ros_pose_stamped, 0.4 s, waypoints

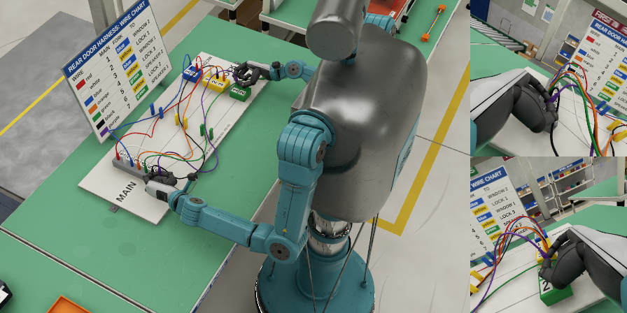R 488 -231 60, 49 75 -44, 84 -55 0, 0, tips 18 36 106, 19 56 108, 7 45 63. L 494 231 59, 51 -79 -34, -84 -54 -1, 0, tips 18 -36 106, 19 -55 108, 7 -45 62. Base. Camera -252 1070 1443, 32 -56 -77, -87 -49 -1
right_pose: {position: {x: 0.4879, y: -0.2314, z: 0.0595}, orientation: {x: -0.746, y: -0.403, z: -0.467, w: 0.250}}
right_gripper: {position: 0.0000}
right_thumb: {thumb_x: 0.0182, thumb_y: 0.0358, thumb_z: 0.1060}
right_index: {index_x: 0.0190, index_y: 0.0557, index_z: 0.1075}
right_middle: {middle_x: 0.0067, middle_y: 0.0451, middle_z: 0.0627}
left_pose: {position: {x: 0.4939, y: 0.2311, z: 0.0589}, orientation: {x: 0.718, y: -0.394, z: 0.504, w: 0.272}}
left_gripper: {position: 0.0000}
left_thumb: {thumb_x: 0.0178, thumb_y: -0.0359, thumb_z: 0.1064}
left_index: {index_x: 0.0186, index_y: -0.0554, index_z: 0.1078}
left_middle: {middle_x: 0.0066, middle_y: -0.0449, middle_z: 0.0625}
base: {forward: 0.0000, left: 0.0000, turn_left: 0.000}

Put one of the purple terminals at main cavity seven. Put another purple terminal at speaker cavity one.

right_pose: {position: {x: 0.4864, y: -0.2315, z: 0.0565}, orientation: {x: -0.714, y: -0.391, z: -0.512, w: 0.274}}
right_thumb: {thumb_x: 0.0183, thumb_y: 0.0419, thumb_z: 0.1040}
right_index: {index_x: 0.0200, index_y: 0.0497, index_z: 0.1044}
right_middle: {middle_x: 0.0067, middle_y: 0.0448, middle_z: 0.0633}
left_pose: {position: {x: 0.4932, y: 0.2332, z: 0.0551}, orientation: {x: 0.695, y: -0.384, z: 0.536, w: 0.286}}
left_thumb: {thumb_x: 0.0182, thumb_y: -0.0418, thumb_z: 0.1041}
left_index: {index_x: 0.0198, index_y: -0.0483, index_z: 0.1037}
left_middle: {middle_x: 0.0066, middle_y: -0.0446, middle_z: 0.0631}
base: {forward: -0.0006, left: 0.0001, turn_left: 0.000}
